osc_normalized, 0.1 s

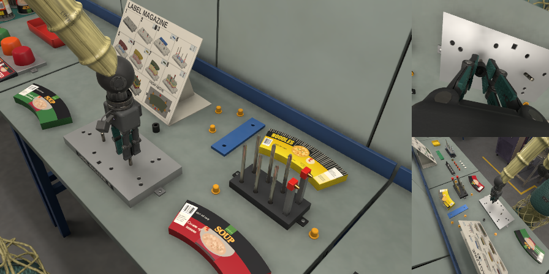R 582 -189 95, -1 0 -100, -18 98 0, 20. Base. Camera 341 -927 784, 42 63 -65, 83 -55 1

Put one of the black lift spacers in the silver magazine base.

[0.002, 0.000, -0.021, 0.000, 0.000, 0.000, 0.84, 0.000, 0.000, 0.000]
